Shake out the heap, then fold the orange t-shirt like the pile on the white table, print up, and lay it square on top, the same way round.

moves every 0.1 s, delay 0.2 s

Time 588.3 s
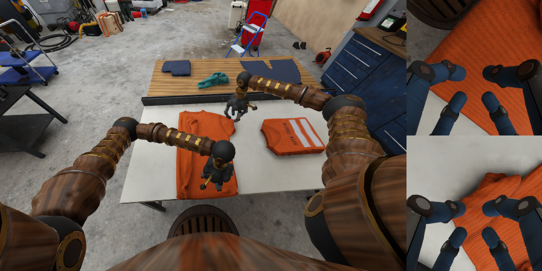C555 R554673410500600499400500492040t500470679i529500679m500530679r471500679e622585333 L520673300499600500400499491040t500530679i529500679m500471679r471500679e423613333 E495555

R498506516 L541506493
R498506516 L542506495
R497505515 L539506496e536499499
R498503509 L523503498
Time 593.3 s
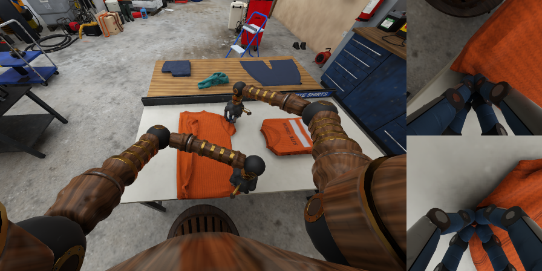C555 R554694419500600500400500492007t500489680i513501678m500515679r488501680e612595336 L549694297500600500400500492001t500509683i507499683m500489684r493499682e450621329 E495555

R494488498500500496500 L496497498500500496500
R493485498500500496500 L495494498500500496500
R491483498500500496500 L495492498501500496500
R489483498500500496500 L494491498501500497500
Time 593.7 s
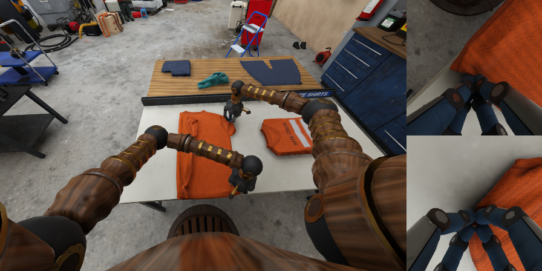C555 R552691418504600500400504492006t500489679i513501678m500515679r488501680e610591338 L547693297504600500400504491001t500509683i508499683m500489684r493499682e445622328 E495555

R487483498501500496500 L493491498500500497500
R485482498501500496500e487488510 L493491499500500496500
R482482497500500496500e484488511 L492491498500500496500r552501458
R481483497500500496500e482491511 L490491498500500497500
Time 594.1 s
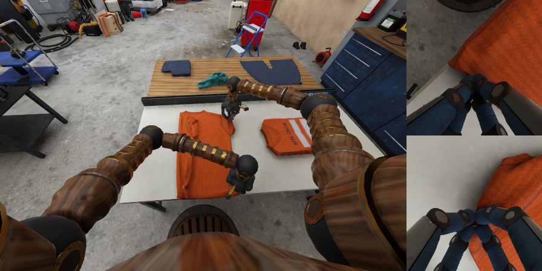C555 R548684418510600501401510492006t500489679i513501678m500515679r488501680e607587341 L545689297509600501401509491001t500509683i508499683m500489684r493499682e439622329 E495555

R478484497500500497500e481491511 L489491498501500497500
R476485498500500497500 L488492498501500496500
R474486498500500496500 L487493498500500496500t500497496i497501497m500506495r503501498
R472488497500500496500 L486494498500500497500i499501496m500505495r501501496
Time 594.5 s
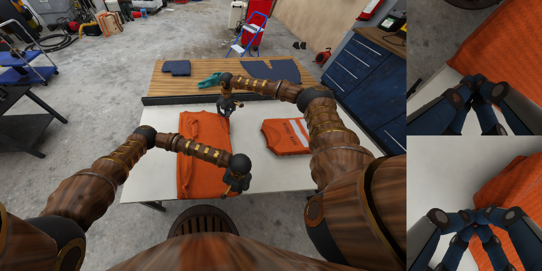C555 R540676417515599501401515492006t500489679i513501678m500515679r488501680e600582345 L542685296515599502401515492001t500509683i508499683m500489684r493499682e432622329 E495555

R471491496501500496500 L486495498500500497500t500497496m500505495r501500496
R471493496501500496500 L486496498500500497500t500494496i494500495m501509495r505499494e477497498
R470495497500500497500 L485498498501500497500t500488493i485500491m501517490r514499490
R470498497500500497500 L485499498501500497500t500492496i489501494m500513493r511500494
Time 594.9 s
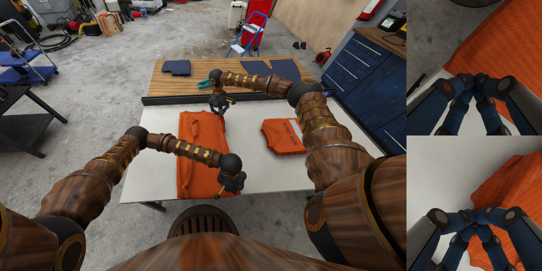C555 R528672416521598502402521492006t500489679i513501678m500515679r488502680e590580350 L536683296520598502402520491005t500511681i511499681m500487682r489499682e423622327 E495555

R471502496500500496500e465499508 L486500497500500496500t500494496i492501495m500510494r508500495
R472503496501499496500 L486501497500500496500t500494497m500510495
R473505497501499497500 L486502498500500497500t500494497
R475508497501500497500 L488504498500501497500m500510495r508500496
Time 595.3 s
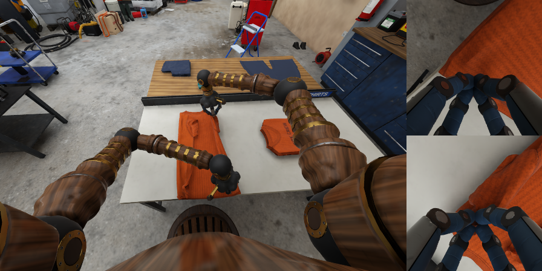C555 R516672415526597502404526492006t500489679i513501678m500515679r488502680e577579353 L530683295526597502404526492003t500510680i510499681m500487681r490499680e413623325 E495555

R478510497501500496500 L490505498500501497500
R480511497501500496500 L491505499501500496500t500495497m499509495r508500496
R483513497501500497500 L491506498500500496500i492500496
R485513498500500497500 L492506498500500496500i493500496r507500496
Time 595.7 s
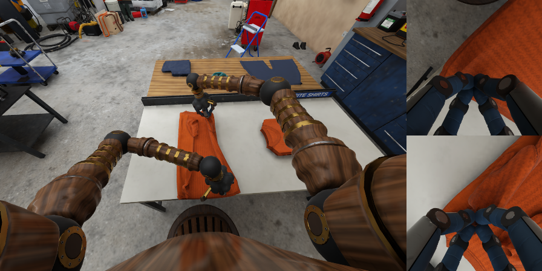C555 R505676415531595502405531492006t500489679i513501678m500515679r488502680e564582354 L526684295531595502405531492003t500510680i511499681m500487682r489499681e404624321 E495555

R488513498500500497500 L494507498500500497500t500495497
R490513498501500496500 L495507499501500497500
R492512498501500496500 L496506499501500497500m500509495
R494511498501500497500e477505498 L497505499500500496500r507501496
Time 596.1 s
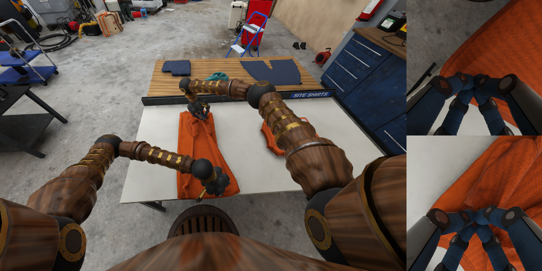C555 R500682414536593502407536492006t500489679i513501678m500515679r488502680e554586353 L523687294536593503407536493004t500511680i511499680m500487681r489499680e397625317 E495555

R496510498501500497500 L498505499500500496500
R497509499501500497500 L499505498500500497500
R499505499 L499503499m499508495
L500501499t500496497i494500496
